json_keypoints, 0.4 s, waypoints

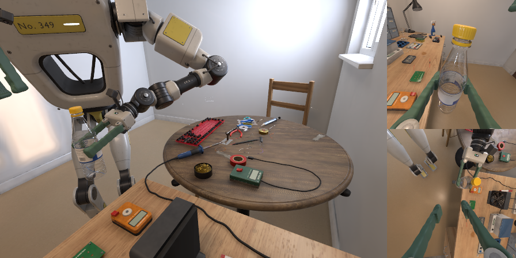R 429 -38 358, 1 24 -97, 47 86 21, 52. L 444 87 173, 61 -72 -34, -76 -65 -1, 54. Camera 992 287 415, -90 21 -39, 25 96 -7
{"right": {"points": [428.2, -66.5, 474.3, 412.3, -69.0, 350.0, 446.3, -7.2, 365.4]}, "left": {"points": [371.0, 173.3, 214.3, 415.9, 63.5, 173.1, 472.3, 111.3, 173.7]}}

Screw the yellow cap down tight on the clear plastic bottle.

{"right": {"points": [436.4, 3.6, 462.8, 430.8, -28.1, 341.8, 441.2, 43.2, 344.1]}, "left": {"points": [384.3, 122.7, 213.6, 411.8, 7.9, 171.9, 472.8, 44.5, 172.3]}}
